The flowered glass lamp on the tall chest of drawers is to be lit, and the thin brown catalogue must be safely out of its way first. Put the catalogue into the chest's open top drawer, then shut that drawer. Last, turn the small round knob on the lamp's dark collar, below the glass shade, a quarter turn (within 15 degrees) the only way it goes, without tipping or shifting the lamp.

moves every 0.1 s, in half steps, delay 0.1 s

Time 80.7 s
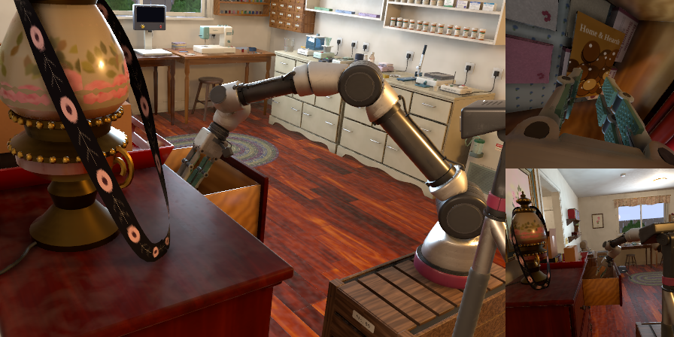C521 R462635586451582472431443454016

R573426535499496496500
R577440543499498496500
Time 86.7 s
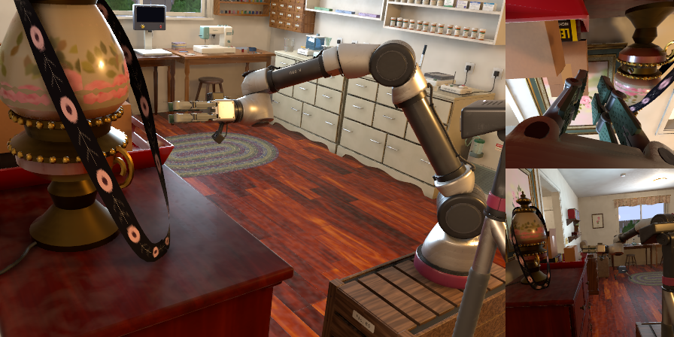C521 R455579544419489443558472423019

R490466435515490534500
R490468435515490534500
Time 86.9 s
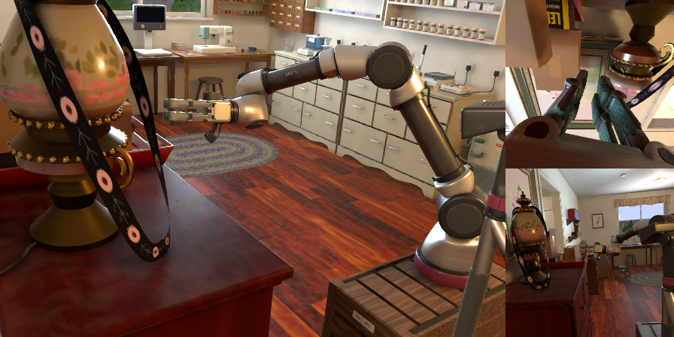C521 R454575537423483439563484424019

R489468437516488532500
R490466435516488532500
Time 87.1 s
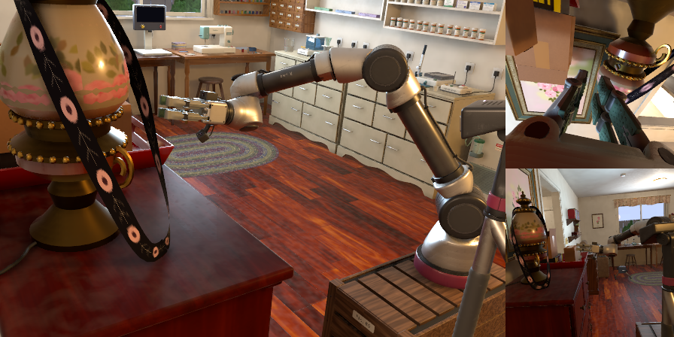C521 R452572530428478435567497426019

R489468437516490532500
R490466435515490534500
